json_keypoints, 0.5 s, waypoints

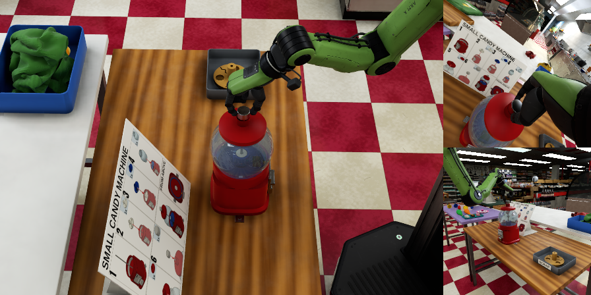R 517 -278 324, 0 0 -100, 89 -45 0, 16, tips 10 25 124, 16 67 125, 7 44 70, -10 42 62. Base. Camera 991 616 1406, -27 -58 -77, -91 42 1
{"arm": {"points": [516.8, -278.8, 443.8, 500.9, -270.2, 323.8, 533.2, -286.7, 323.9], "thumb": [10.3, 24.5, 124.0], "index": [15.8, 67.2, 125.4], "middle": [6.8, 44.3, 69.9], "ring": [-10.1, 41.6, 61.8]}, "base": [0.0, 0.0, 0.000]}

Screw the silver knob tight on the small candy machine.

{"arm": {"points": [516.1, -279.6, 444.8, 501.9, -272.3, 324.7, 530.5, -287.6, 324.8], "thumb": [-2.8, 28.5, 123.9], "index": [32.1, 64.2, 125.3], "middle": [6.8, 44.3, 69.1], "ring": [-10.1, 41.6, 61.5]}}
